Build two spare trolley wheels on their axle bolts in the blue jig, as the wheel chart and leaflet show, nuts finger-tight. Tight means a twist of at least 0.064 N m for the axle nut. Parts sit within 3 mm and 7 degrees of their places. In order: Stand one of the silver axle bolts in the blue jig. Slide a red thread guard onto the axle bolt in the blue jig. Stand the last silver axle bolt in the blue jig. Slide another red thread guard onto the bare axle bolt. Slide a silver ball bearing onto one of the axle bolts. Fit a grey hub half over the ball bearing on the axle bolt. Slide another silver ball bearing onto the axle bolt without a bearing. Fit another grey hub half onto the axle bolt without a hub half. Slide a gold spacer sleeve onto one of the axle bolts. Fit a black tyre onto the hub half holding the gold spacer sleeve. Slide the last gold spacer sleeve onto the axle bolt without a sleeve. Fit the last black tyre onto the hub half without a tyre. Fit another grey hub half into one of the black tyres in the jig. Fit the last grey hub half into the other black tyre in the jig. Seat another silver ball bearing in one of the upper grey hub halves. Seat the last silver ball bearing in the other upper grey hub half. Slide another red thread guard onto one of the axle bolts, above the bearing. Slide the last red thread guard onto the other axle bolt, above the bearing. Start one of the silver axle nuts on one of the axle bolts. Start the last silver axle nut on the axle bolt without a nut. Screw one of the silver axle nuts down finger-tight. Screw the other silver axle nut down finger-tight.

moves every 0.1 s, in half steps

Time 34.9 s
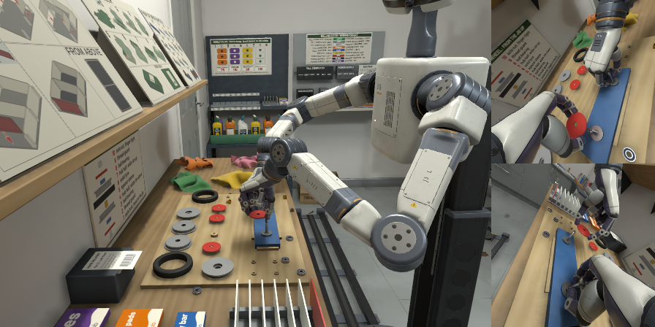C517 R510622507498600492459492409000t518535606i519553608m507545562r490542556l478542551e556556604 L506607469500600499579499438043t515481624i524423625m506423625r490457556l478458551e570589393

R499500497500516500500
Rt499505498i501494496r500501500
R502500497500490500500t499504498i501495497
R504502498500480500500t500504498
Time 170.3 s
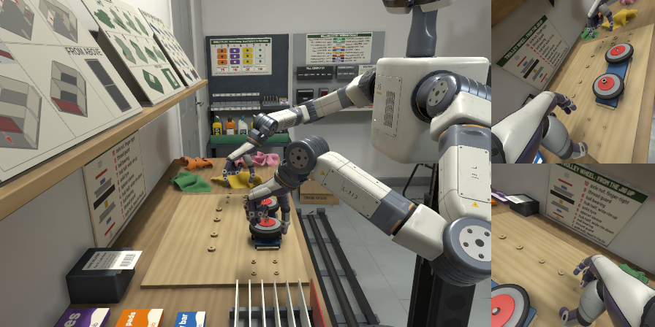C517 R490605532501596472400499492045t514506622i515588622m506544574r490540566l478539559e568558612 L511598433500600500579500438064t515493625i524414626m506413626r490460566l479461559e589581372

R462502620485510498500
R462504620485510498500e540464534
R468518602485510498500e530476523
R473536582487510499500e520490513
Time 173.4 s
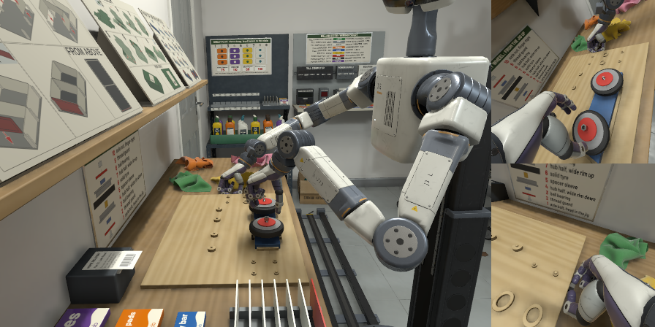C517 R481632561501591458400501501005t517531606i518558608m506544574r490540566l478539559e575561615 L511602470500600499578499437064t515493625i524414626m506413626r490460566l479461559e573592397

Rt500502499i500497499m500500499r500500499
Rt501504498i501495497m500500497r500500497l501500497
Rt501505498i501494497
Rt500505498i501493497m500500497r500500497
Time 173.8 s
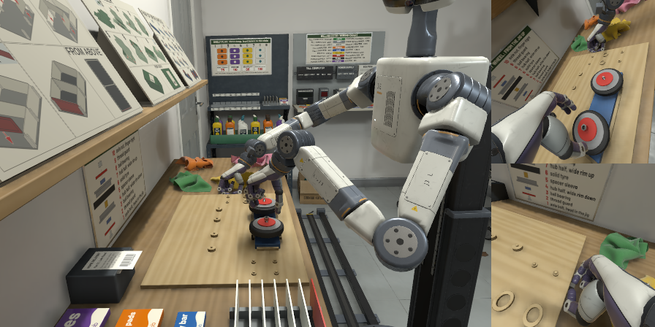C517 R481632561501591458400501501003t518533606i518557607m506544571r490540563l479539557e575561615 L511602469500600499578499437064t515493625i524414626m506413626r490460566l479461559e573592397

R500496500m500500497r500500497l501500498
R500488500m500500497l501500498
R500482500m500500497r500500497l500500498
R497478501t500503498i501495497m500500497l500500498
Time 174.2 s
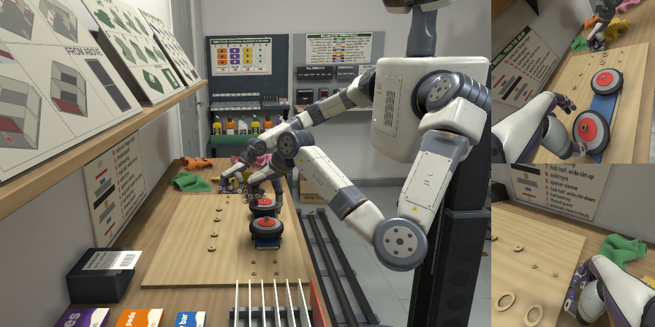C517 R481631561501591458400501501002t518534606i518557608m506544568r490540560l479539554e575560616 L510602470500600499578499437064t515493625i524414626m506413626r490460566l479461559e573592397

R498474499t500501499i501497498m500500497r500501497l500501498
R498470499t500500499m500501498r500501499 L500500500
R496468495507500500500r500502500l500501500
R494470494514500499500i500497499m500500501
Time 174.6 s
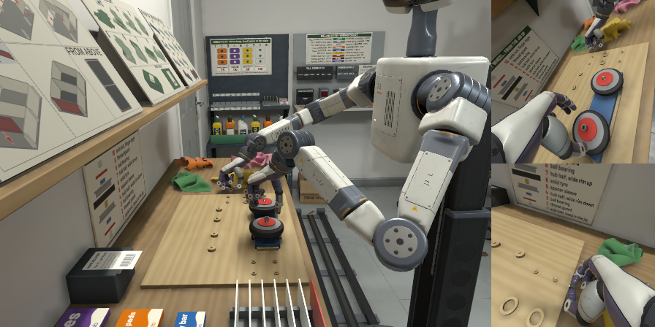C517 R481625561501591459400501501003t518533606i519557607m506545565r490541558l479540553e576558617 L511602470500600499578499437064t515493625i524414626m506413626r490460566l479461559e573592397

R491472488526500500500l500500501
R489476487536502499500
R487480483543502498500t500501499m500500501
R487484483545502499500e456502473
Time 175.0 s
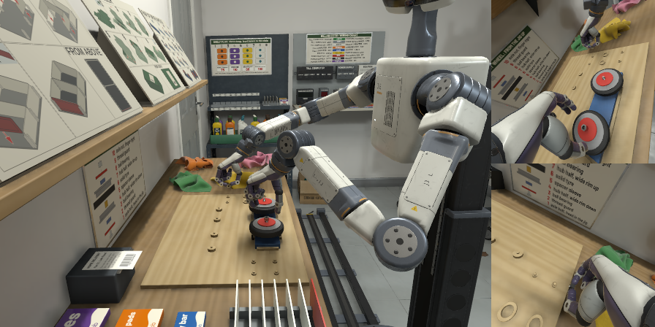C517 R479621559501598479400502502003t518533606i518557608m506544566r490542559l479541554e571558614 L511602470500600499578499437064t515493625i524414626m506413626r490460566l479461559e572592397

R485488482543500498500t500502499i501497498e452502468
R482488480543500498500t500501500e448504463
R481492477543500498500
R478496475542502500500
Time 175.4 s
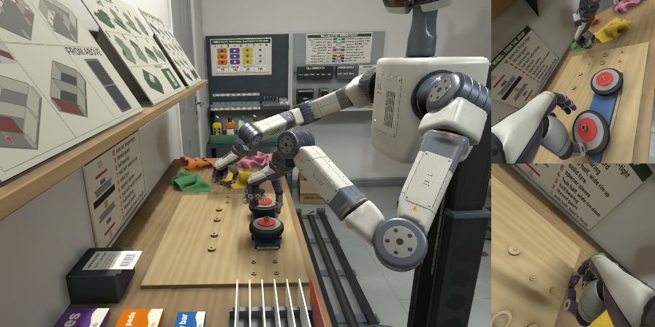C517 R476619556502600508400502503003t518533606i519557608m506544567r490542559l479541554e561559607 L511602470500600499578499437064t515493625i524414626m506413626r490460566l479461559e572592397

R476498474542502500500t500502499
R476502474543500498500t500502498i500496498m500500499l500500499
R478502475543500498500
R478504475545500499500r499500499
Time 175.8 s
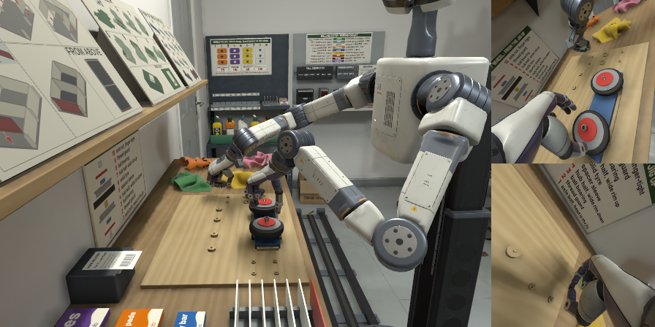C517 R471619552503593535400501504002t518533606i518557608m506544566r490542559l478541553e551561596 L510602470500600499578499437064t515493625i524414626m506413626r490460566l479461559e572592397

R481508477543502498500t500500499i501497498
R483512478542502500500l500500501
R485518482538500500500t499500500m500500501r500500501
R488520485533500499500i500497499e472504443
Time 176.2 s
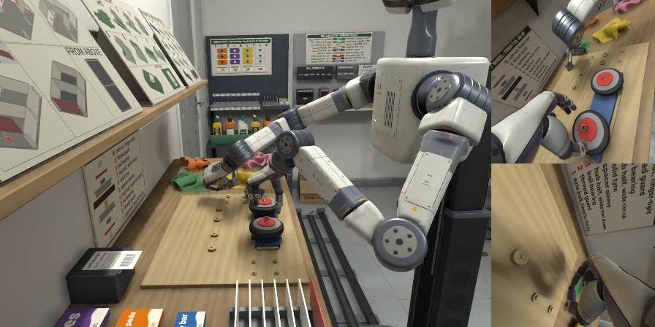C517 R468620549503580559400500505003t518533606i519557607m506544566r490542558l478540553e543563583 L510602469500600499578499437064t515493625i524414626m506413626r490460566l479461559e572592397

R490526489522500499500
R491532492
R496532495
R499522497
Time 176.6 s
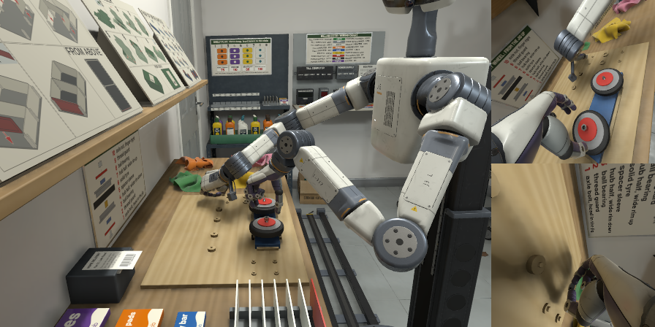C517 R466625548504574567400501505003t518533606i519557608m507544566r490542559l478541554e540565576 L510602469500600499578499437064t515493625i524414626m506413626r490460566l479461559e572592397

R500512500
R500508500
hold
Rt500501499i500498499
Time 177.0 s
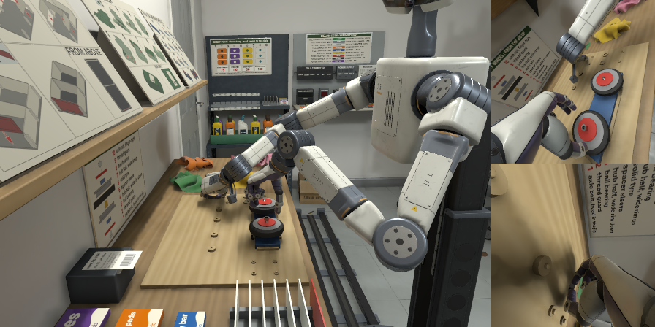C517 R466627548504574567400500505003t517533606i519557608m507544566r490542559l478541554e541566575 L511602470500600499578499437064t515493625i524414626m506413626r490460566l479461559e572592397

Ri500499500
Rt500499500i500501500
Rt500496500i500503500
Rt500494500i499505499
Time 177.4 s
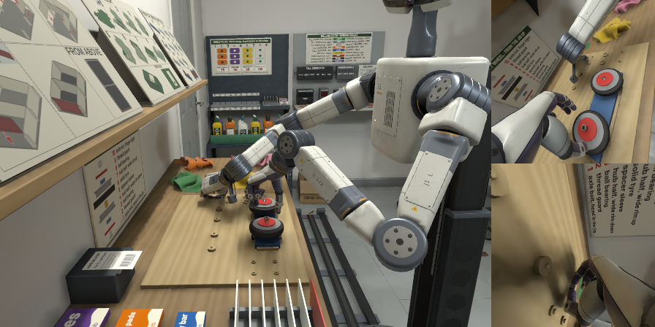C517 R466627548504574567400500505005t517531606i518558608m507544567r490542559l478541554e541566575 L511602470500600499578499437064t515493625i524414626m506413626r490460566l479461559e572592397

Rt499492500i498511500m500499503r500499503l501499502
Rt500496500i499509500m500499505r500498503l501499504
Rm500500506r500498504
Rr500499503l500500503
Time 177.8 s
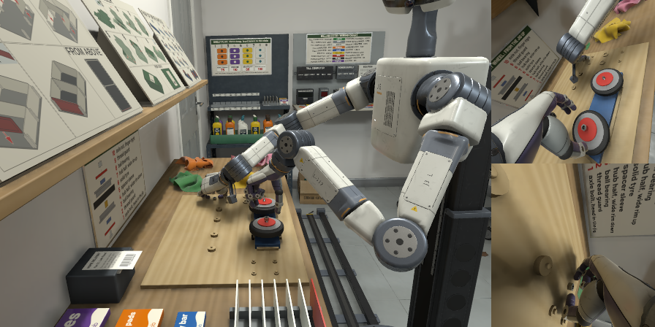C517 R466627548504574567400500505016t517525606i517568608m507543571r490540563l479539557e541566575 L511602470500600499578499437064t515493625i524414626m506413626r490460566l479461559e572592397

Rm500500503
Rr500500502l500500502
hold
R500498500
R500490500
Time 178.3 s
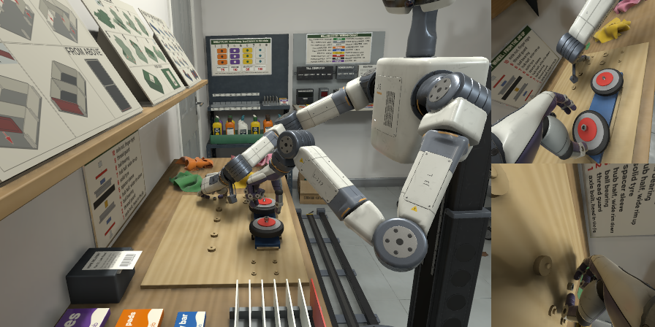C517 R466627548504574567400500505016t517525606i517569608m506543574r490540566l478539560e541566575 L510602470500600499578499437064t515493625i524414626m506413626r490460566l479461559e572592397

R500480500
R500476500493500500500
R502478501486500501500t499494500i499506500
R501482503474498500500t498491501i499510500
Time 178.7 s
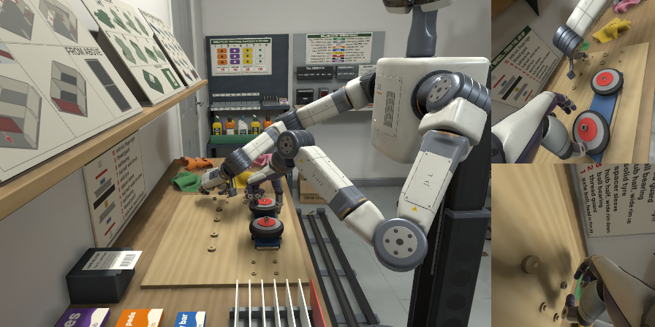C517 R466624548503577564400500505018t517524606i517570608m506543574r490540566l478539560e541564578 L510602469500600499578499437064t515493625i524414626m506413626r490460566l479461559e572592397

R501484503467498501500
R500484504462496500500
R500484504462496500500
R500486504462496500500t500499500e525488548
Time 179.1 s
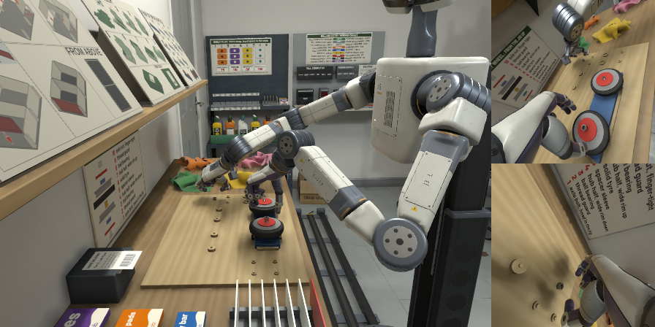C517 R466621547502591542400501502030t516516607i516579608m506543574r490540566l478539560e545563587 L510602470500600499578499437064t515493625i524414626m506413626r490460566l479461559e572592397

R499488502461498499500
R499486502461498499500
R500488500461496499500
R500488500461496502500
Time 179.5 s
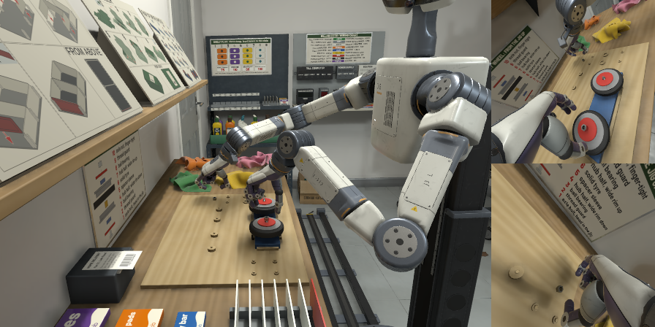C517 R466618547501598517400502500031t516515607i516579608m506543574r490540566l478539560e550562595 L510602470500600499578499437064t515493625i524414626m506413626r490460566l479461559e572592397

R501488503464498501500
R501490503471498501500
R499494502481498500500
hold
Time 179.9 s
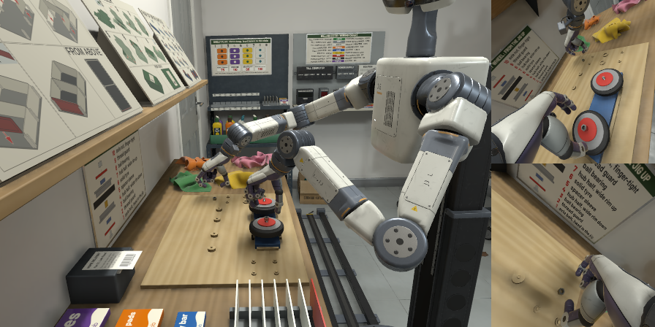C517 R466617546501600500400501498031t516515607i516579608m506543574r490540566l478539560e554562600 L511602470500600499578499437064t515493625i524414626m506413626r490460566l479461559e572592397

hold
R500500500
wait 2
Lt500501500i499499500m500501499
Lt500505500i498494500m499512496
Lt500512500i495487500m499534479
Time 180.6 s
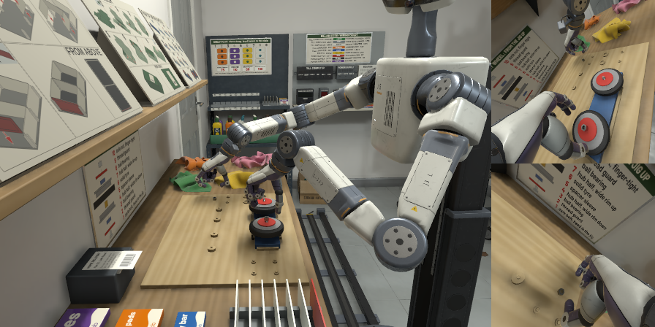C517 R466617546501600500400501498031t516515607i516579608m506543574r490540566l478539560e555562600 L510602470500600499578499437065t515496625i522409626m506422622r490460566l479461559e572592397

Lt500516499i494485499m500539462
Lt501514498i494488498m501527460
Lt500508498
Lm501503490
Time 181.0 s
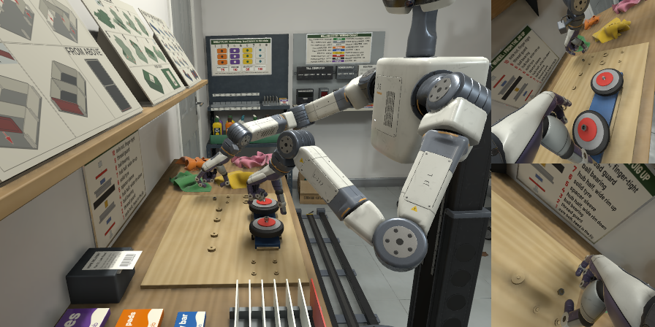C517 R466617546501600500400501498031t516515607i516579608m506543574r490540566l478539560e555562600 L510602470500600499578499437070t515512623i516396624m506457579r490460566l479461559e572592397

Lt500501500m500500494
hold
hold
hold
R500500500500504500500t501506499i501493500 L500502500500498500500t500493501i499507501
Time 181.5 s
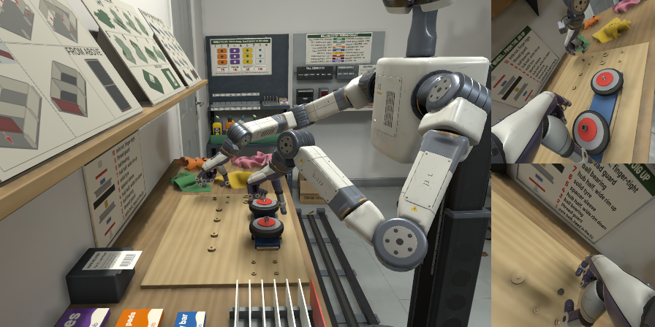C517 R466617546501600500400501498031t516515607i516579608m506543574r490540566l478539560e555562600 L510602470500600499578499437071t515512623i516396624m506457575r490460566l479461559e572592397

R501502498500510500500t501506500i500499500 L500506500500496500500t500489501i500512501
R501506498500516500500t500504499i500497499m500500498r500501499l501500499 L500508500500496500500t500487501i500511501
R501508498500522500500t500503500i500495500m500501500r500501500l501500500 L500508500500496500500t500489497i500506498
R503508499500524500500i500495500 L500508500500496500500t500489491i500508490
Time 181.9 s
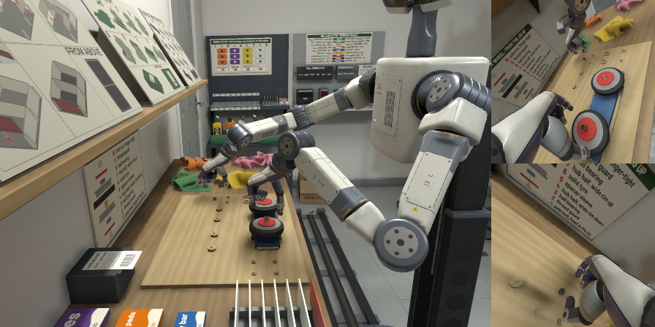C517 R466618546501600500400501508022t516521606i516574607m506543573r490540565l479539559e554563598 L510603469500600499579499439049t515497624i515410626m506457575r490460566l479461559e573593397

R503508499500526500500t501502500i501495500m500500501r500500501 L500508500500496500500t500487483i500510484
R502508501500526500500i501495500e491504488 L500508500500496500500i501510484
R500508500500526500500t501503500 L500508500502496501500t501489491i501509491
R501506498500524500500t500503500i500498500 L500508500502496501500t501489497i501510497
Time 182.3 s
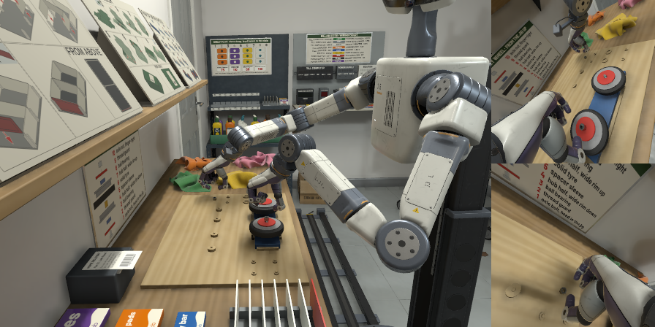C517 R467619546501600499403501525017t517524607i518567608m507544574r490540566l479539560e553564596 L510604470500600499581499441028t516483608i516424608m506457575r490460566l479461559e574594397

R502508497500524500500t500503500 L500508500500496500500t502490499i501505500
R503508499500526500500t500501499i500498499 L500508500500496500500t500498500i500505500
R502510501502526501500t500501500i500500501 L502508501500496500500i501504500
R502508501502526501500t500501500i500498500 L500508500500496500500
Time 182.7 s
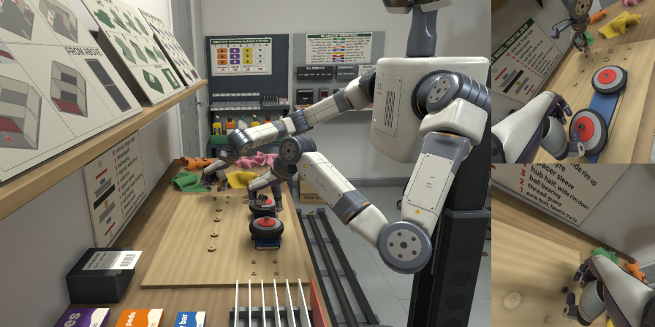C517 R467621546500600499409501541013t517526606i517566607m507543574r490540566l479539560e552567593 L511606470500600500582500443017t517476607i517431608m506457575r490460566l479461559e576595398

R501508498500526500500i500501500 L500508500500496500500t500498500i500502500
R501506498500526500500 L500508500500496500500t500500499
R501508498501524498500i500501500 L500508500500496500500t500497499i500504499m500500498r500500499l500500499
R501508498501524498500 L500508500500496500500t500499499i500501499m500500499r500500501l501500500
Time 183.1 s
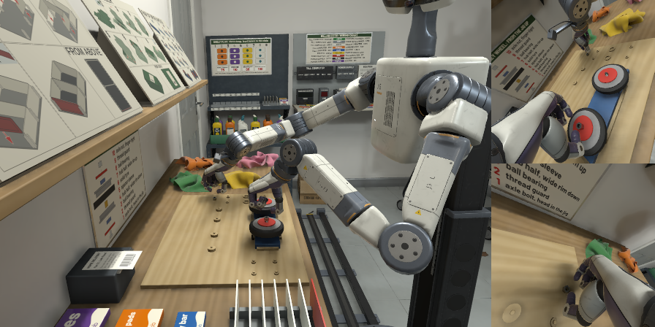C517 R467622546500600499417501555013t517528606i517566607m507543574r490540566l479539560e550569589 L511607470500600500584500445015t517475606i517434608m506457574r490460566l478461559e576595398

R500508500500526500500 L500510500500496500500t501497499i501503499m500500499r500500499l500500499
R503508499500526500500 L500516500t501499501i500498501m500500501r500500501l500500501
R503510499500524500500 L500522500500498500500l500500501
R501516498500516500500 L500526500
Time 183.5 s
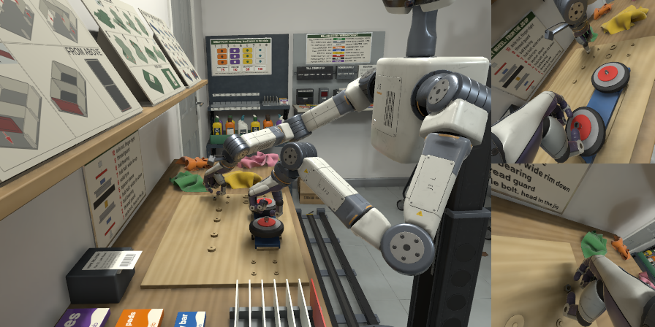C517 R468624546500600499427501568013t517527606i517566608m507543574r490540566l479539560e548571584 L511610470500600500585499447012t517473607i518434608m506457574r490460566l478461559e578596398

R500522500 L500526500t500495500i500505500
R500526500500502500500 L500518500
R500526500t500505500i500495500e499502494 L500510500i500505500
R500518500 Lt500498500i501505500
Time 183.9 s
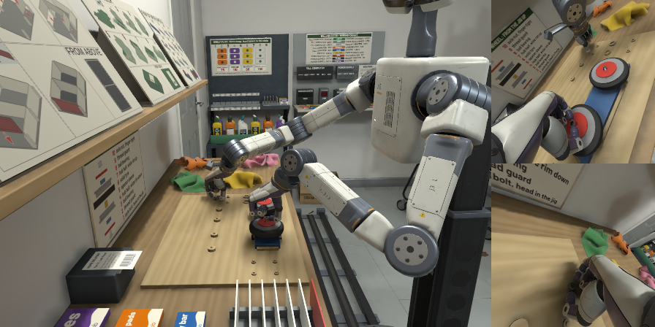C517 R468628546500600499430501571011t517528606i517565608m507543574r490540566l479539560e549572583 L511614470500600500585499447006t518469607i518438608m506457574r490460566l479461560e580597398

R500510500i501495500 Li501505500
Ri501495500 Lt500498500
Ri501495500 Lt500501499i500501499
Rt500502500i500495500 Lt500499498i500503498m500500499r500500499l500500499
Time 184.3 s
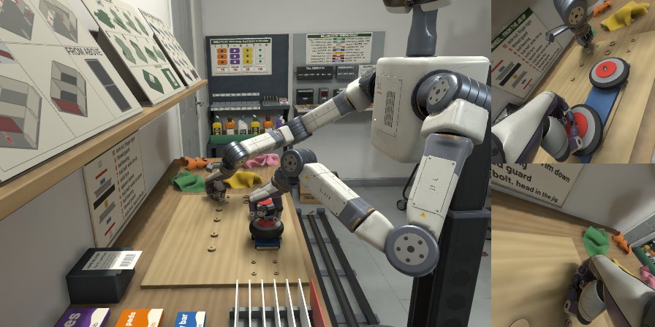C517 R468629546500600499430501571004t517533606i518560608m507543574r490540566l479539560e548572583 L510614470500600500585500447003t517468607i519442608m506457574r490460566l479461560e580597398

Rt501503500 Lt501496497i501505497m500500497r500500497l501500497
Rt501500499i500499499 Lt501494497i501505497
Rt501503498i501497498m500500498r500500498l500500498 Lm500500497r500500497l501499497
Rt500505497i501494497m500500497r500500497 Lt500495498i501507497m500500497r500500497l501500497
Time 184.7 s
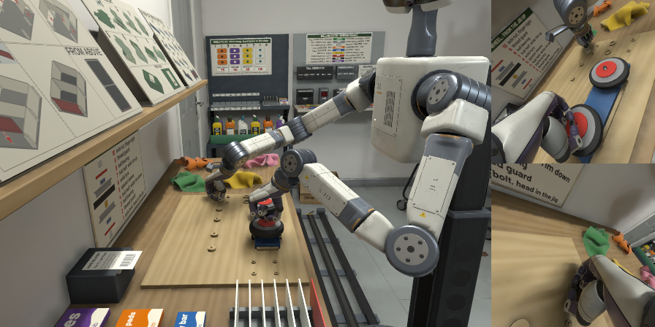C517 R468629546500600499430501571003t518533606i518558607m507543574r490540566l479539559e549572583 L510614470500600500585500447002t518466606i519442608m506457571r490460563l479461557e580597398

R500498500m500500497r500500497l500500497 Lm500500497r500500497l500500498
R500488500t500505498i501494497m500500497r500500497 Lm500500497r500500497l500500498
R500476500i501493497m500500497r500500497l501500498
R501462498500492500500m500500497r500500497l501501498 Lm500500497r500499497l500499498
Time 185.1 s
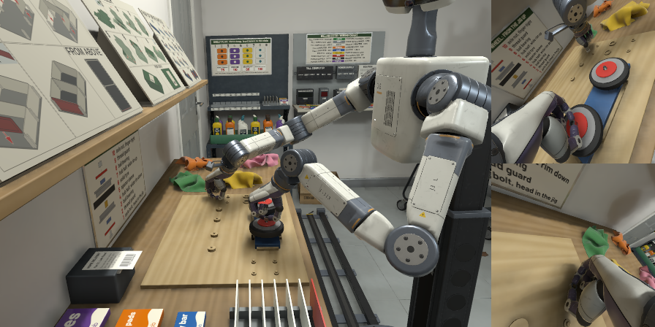C517 R468628546500600499430501571002t517534606i518558608m507544570r490540561l479540556e548572583 L510614470500600500585500447002t518466606i518442608m506457567r490460560l479460554e580597398

R502458497500482500500m500500497r500500497l501501498
R505460496500470500500m500500497l500500498 Lm500500497r500499498l500499498
R508464495500462500500m500500497r500501497l500500498
R509466494500458500500 Lm500499498r500499498l500499499
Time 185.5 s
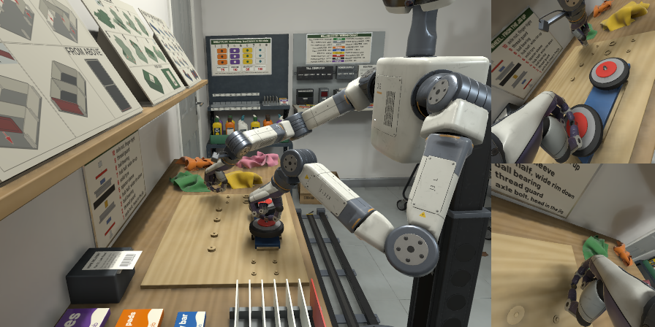C517 R468621545500600499420501561002t517534606i518558608m507544566r490540559l479540554e550568588 L510614470500600500585500447002t518466606i518442608m506457564r490459558l478459552e580597398

R510468492500458500500m500501498l500501498
R513472489500458500500
R515474488500458500500m500501498r499501499e513476536 Lm500499500r499499499
R517476487500458500500
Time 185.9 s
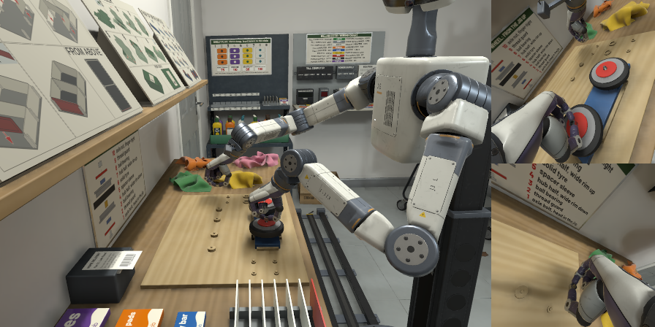C517 R471614543500600500406500533002t517534606i518558608m507545563r490541557l478541552e553565595 L510614470500600500585500447002t518466606i518442608m506455563r490458556l478458551e580597398

R517478484500458500500
R520482482498458499500r500502499l500501499
R521484480498458499500
R524486480500458500500
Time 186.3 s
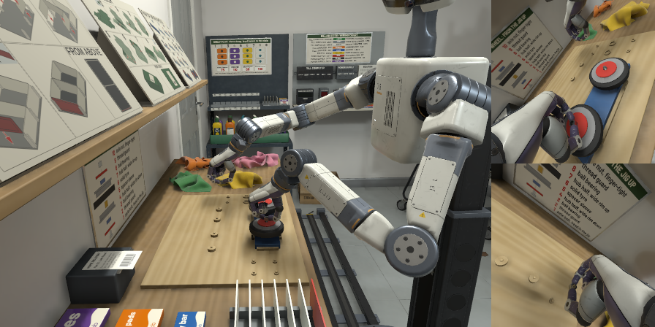C517 R474611540501600500400501509002t517534606i518558608m507545563r490543556l478542551e555561601 L510614470500600500585500447002t518466606i518442608m506455563r490457556l478458551e580597398

R525490478500458500500
R527492475500458500500
R528494473498458499500
R531496472498458499500
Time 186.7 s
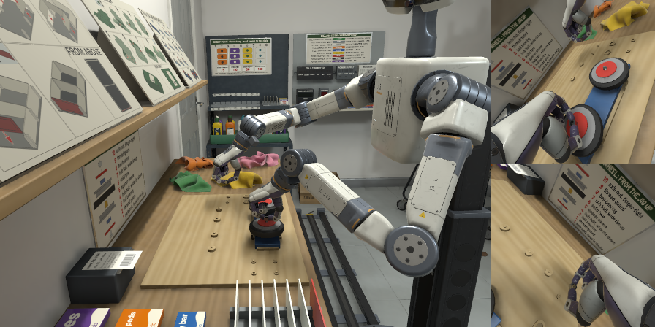C517 R480609535501600500403501477002t517534606i518558608m507545563r490543556l478542551e557559604 L510614470500600500585500447002t518466606i518442608m506455563r490457556l478458551e580597398

R533498473500458500500e508486514
R535500470499456502500e506486513
R533500469499458502500
R533500469498458499500
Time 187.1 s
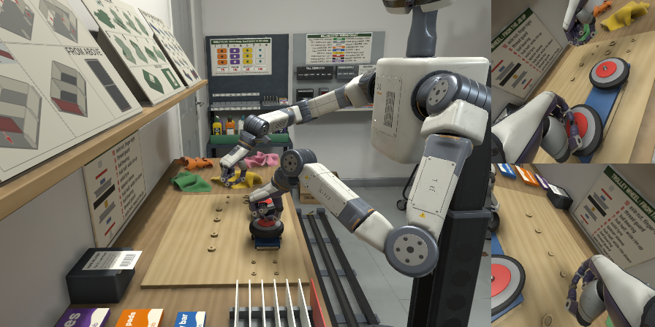C517 R486609530500600500411500454002t517534606i518558608m507545563r490543556l478542551e559557606 L510614470500600500585500447002t518466606i518442608m506455563r490457556l478458551e580597398

R532500470498458499500
R532500470498458499500
R533500469500458500500
R533500469500458500500
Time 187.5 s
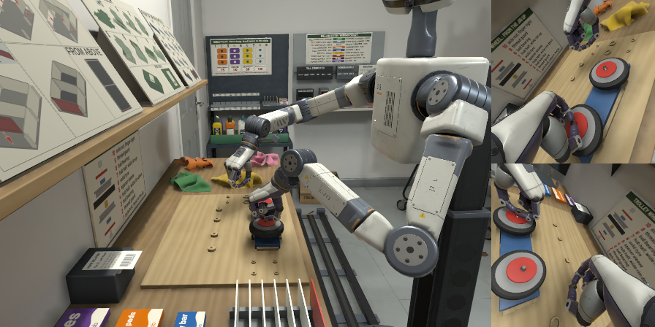C517 R493608523500600500430500429002t517534606i518558608m507545563r490543556l478542551e559556607 L510614470500600500585500447002t518466606i518442608m506455563r490457556l478458551e580597398

R533500469500458500500
R535500470498458499500
R535500470500458500500
R533500469501458498500
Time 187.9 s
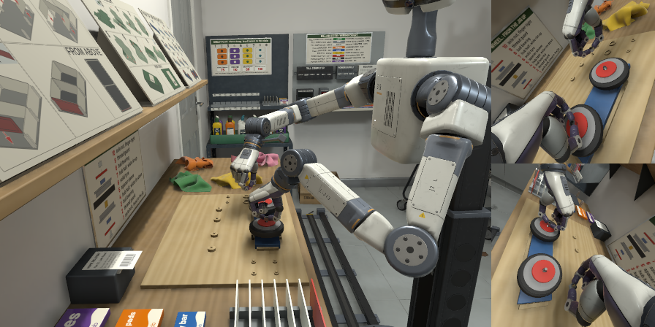C517 R498609518500600500450500414002t517534606i518558608m507545563r490543556l478542551e557556605 L510614470500600500585500447002t518466606i518442608m506455563r490457556l478458551e580597398

R533500469501458498500
R533500469498458499500
R535500470500458500500
R532500470500458500500
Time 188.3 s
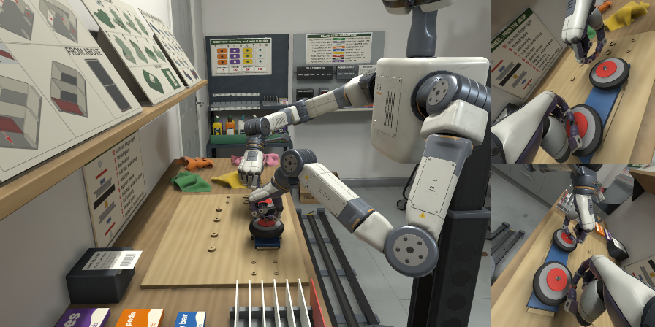C517 R506609511500600500479500402002t517534606i518558608m507545563r490543556l478542551e554557603 L510614470500600500585500447002t518466606i518442608m506455563r490457556l478458551e580597398

R529500471500462500500
R520500482498474499500e487496487
R511500490499486497500e493496493 Lt499496498i501508495
hold
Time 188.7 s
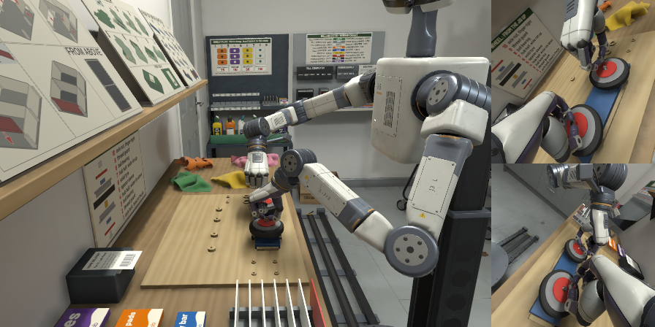C517 R510608507500600500498500400002t517534606i518558608m507545563r490543556l478542551e552557600 L510614470500600500585500447002t518466606i518442608m506455563r490457556l478458551e580597398

R501500498500498500500
hold
hold
hold
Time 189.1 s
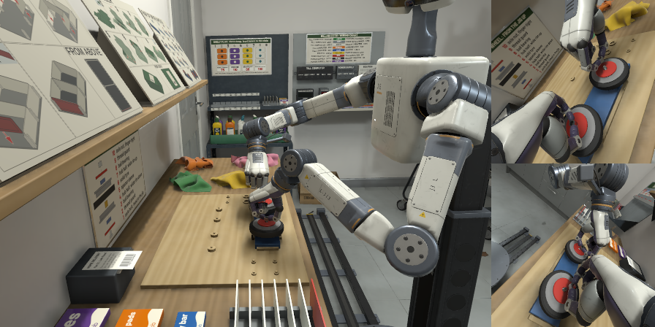C517 R510608507500600500499500400002t517534606i518558608m507545563r490543556l478542551e552557599 L510614470500600500585500447003t518466606i518443608m506455563r490457556l478458551e580597398

R502508501
R502516501
R502522501500502500500
R503520499
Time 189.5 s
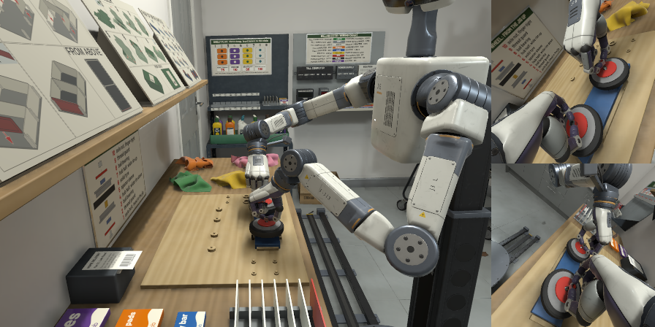C517 R510611507500600500498500400002t517534606i518558608m507545563r490543556l478542551e552558599 L510614470500600500585500447003t518466606i518443608m506455563r490457556l478458551e580597398

R503516499
R502510501
R500504500
R500502500
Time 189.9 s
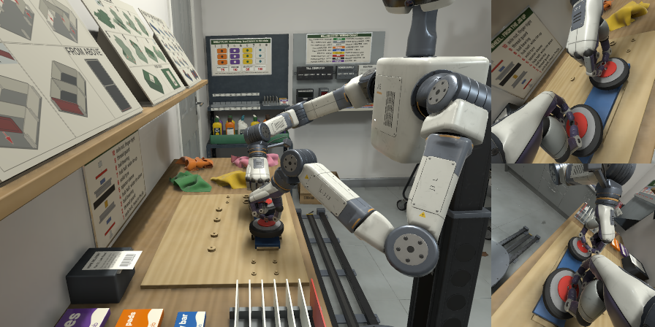C517 R511613507500600500498500400002t517534606i518558608m507545563r490543556l478542551e553559599 L510614470500600500585500447003t518466606i518443608m506455563r490457556l478458551e580597398

hold
R500502500
Rt499505498i501493495
hold
hold
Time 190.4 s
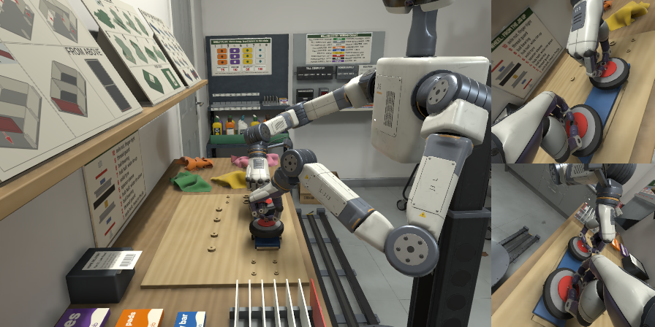C517 R511613507500600500498500400002t516534606i518558608m507545563r490543556l478542551e553559599 L510614470500600500585500447003t518466606i518443608m506455563r490457556l478458551e580597398

R499500502
hold
R498500499
hold
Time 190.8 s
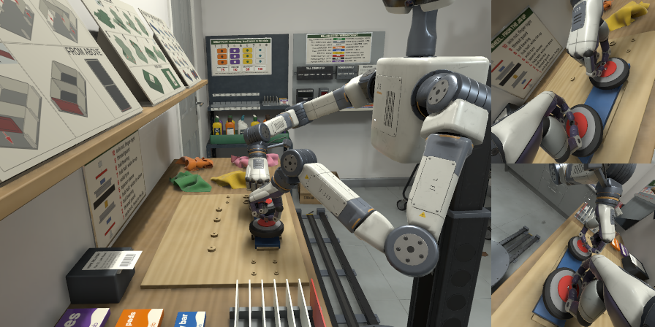C517 R510613507500600500498500400002t516534606i518558608m507545563r490543556l478542551e553559599 L510614470500600500585500447003t518466606i518443608m506455563r490457556l478458551e580597398

hold
R500502500
hold
R502502501
R502504501
